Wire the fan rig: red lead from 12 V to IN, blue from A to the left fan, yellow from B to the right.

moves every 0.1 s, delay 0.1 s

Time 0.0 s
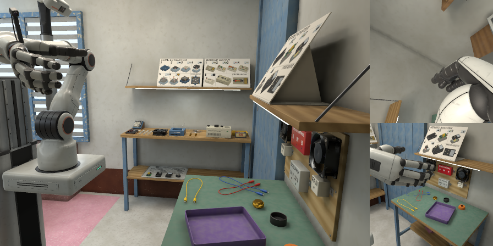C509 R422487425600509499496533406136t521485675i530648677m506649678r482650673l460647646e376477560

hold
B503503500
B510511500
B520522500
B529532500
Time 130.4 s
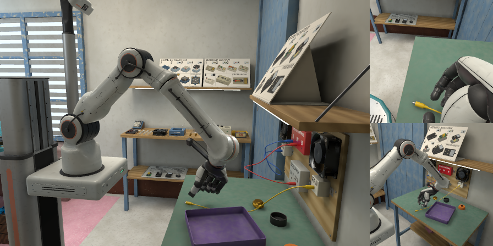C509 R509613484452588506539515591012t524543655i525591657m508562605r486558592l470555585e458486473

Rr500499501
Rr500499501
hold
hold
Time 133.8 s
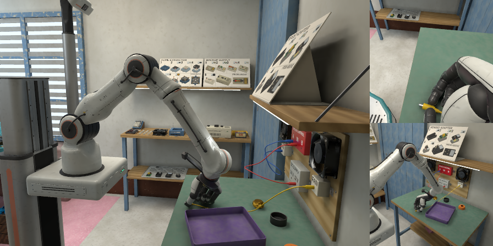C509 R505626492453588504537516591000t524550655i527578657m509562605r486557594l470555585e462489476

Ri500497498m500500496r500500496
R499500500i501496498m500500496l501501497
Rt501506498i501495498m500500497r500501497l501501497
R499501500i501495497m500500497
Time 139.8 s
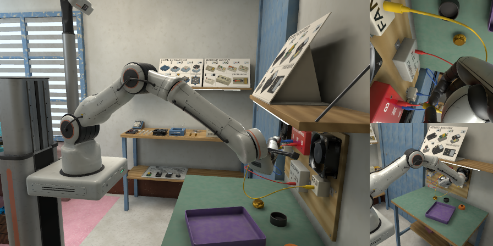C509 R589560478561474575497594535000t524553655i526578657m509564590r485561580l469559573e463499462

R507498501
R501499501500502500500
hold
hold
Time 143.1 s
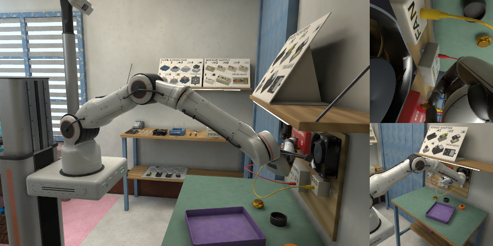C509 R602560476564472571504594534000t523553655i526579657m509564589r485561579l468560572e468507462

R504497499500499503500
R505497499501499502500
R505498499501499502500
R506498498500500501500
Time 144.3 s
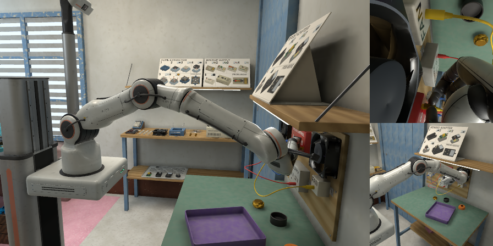C509 R604559476565475572499594534000t523554654i526579657m509564589r485561579l468560572e469509461

hold
hold
hold
Rt504522488m500500501l501499500
R498498500t503511494i503489491m500498504r500499502l501499502
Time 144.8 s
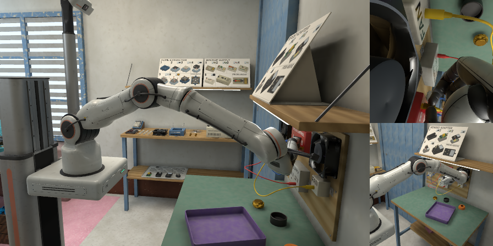C509 R604559476565475572499594534000t523554655i526578657m509564589r485561579l468560572e469509462

Rt500492498i499509497m500499506r500497509l502497507
R497499500t500480500i498520499m500499513r500499509l502496509
R497499498t499481500i496523501m500499513r500499506l501498509
R497499497t500485502i498515502r500500503
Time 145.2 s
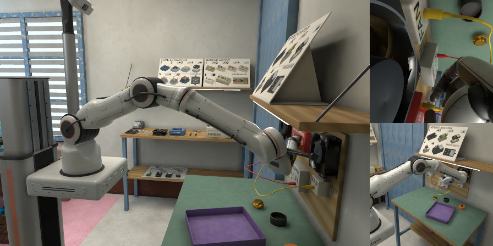C509 R603559476565475572499594534020t523537654i524596656m509562602r486559589l470555581e469509461

R496498494i499505500r500500503l500500503
R494496490t500498501r500500503
R490492487i500499500l501500501
R486487486r500499502
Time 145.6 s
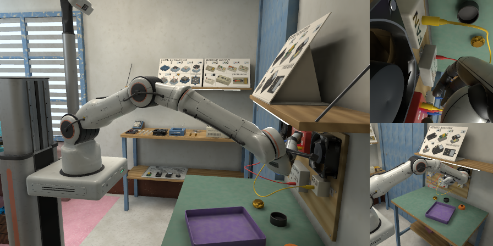C509 R600558471565475572499594534028t524532655i523601656m509562605r486559592l469555584e467507460

R479484488
R472482490
R465486495500499500500r500499501
R461490500
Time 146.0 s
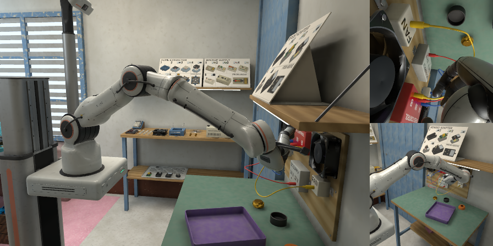C509 R589551467565475571499594535027t524532655i523601657m509562605r486558593l470556585e460496459

R459492504
R459492506
R460491506
R462490505
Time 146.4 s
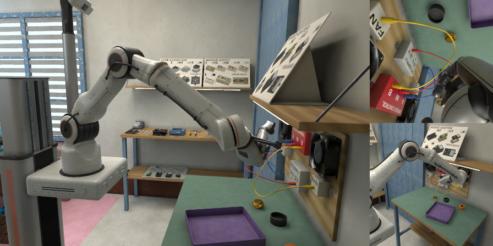C509 R571548469566475571499594535027t524532655i523601657m509562605r486557594l470556585e448482462

R467490505
R472491504
R478492504
R483494503
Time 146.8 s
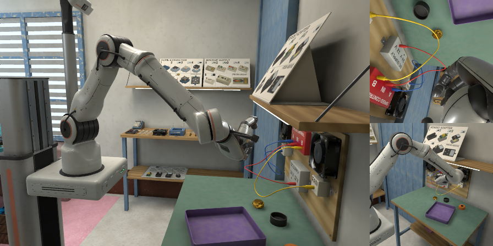C509 R559544471565475571499594535027t523532655i523601657m509562605r486557594l470556585e440474465

R491497502
hold
R499499500
hold
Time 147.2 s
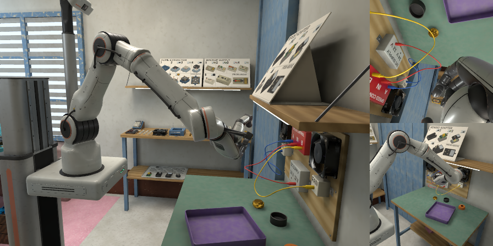C509 R557544471565475572498594535027t524532655i523601657m509562605r486557594l470556585e439474466

hold
hold
hold
hold
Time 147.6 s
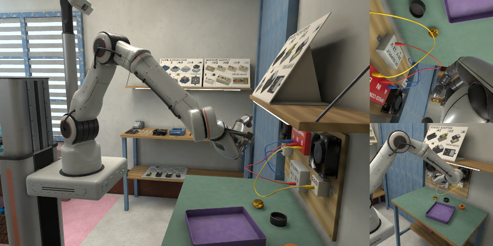C509 R557544471564475572498594535027t524532655i523601657m509562605r486557594l470556585e439474466

hold
hold
hold
hold
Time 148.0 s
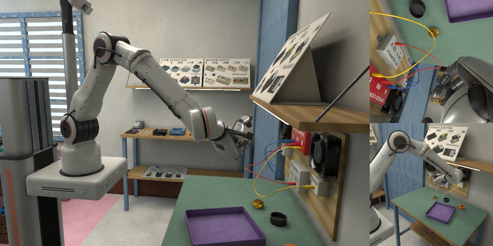C509 R557544471564475572498594535027t524532655i523601657m509562605r486557594l470556585e439474466

done
